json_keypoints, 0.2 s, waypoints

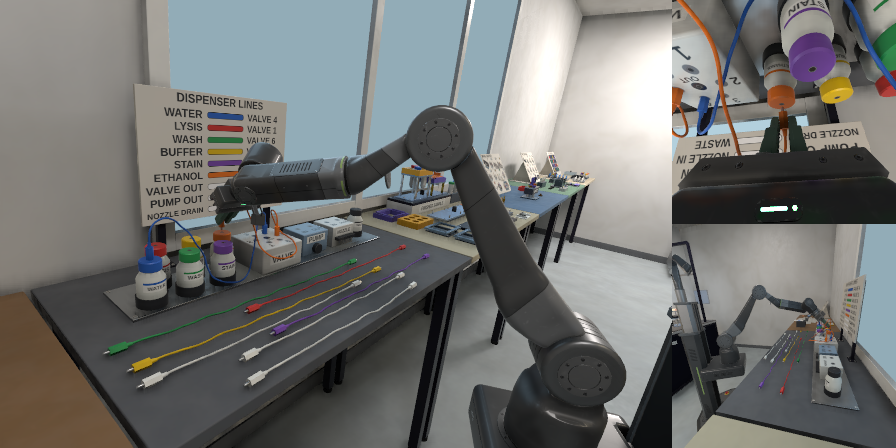R 816 -181 143, 60 -38 -71, 53 85 0, 12. Base. Camera 370 615 410, 19 -94 -28, -97 -22 9
{"arm": {"points": [743.6, -135.6, 228.0, 807.1, -194.3, 143.3, 824.0, -167.2, 143.2]}, "base": [0.0, 0.0, 0.000]}

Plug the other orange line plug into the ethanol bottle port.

{"arm": {"points": [740.0, -135.8, 222.4, 808.7, -189.1, 139.1, 819.5, -171.7, 139.3]}, "base": [0.3, 0.1, 0.000]}
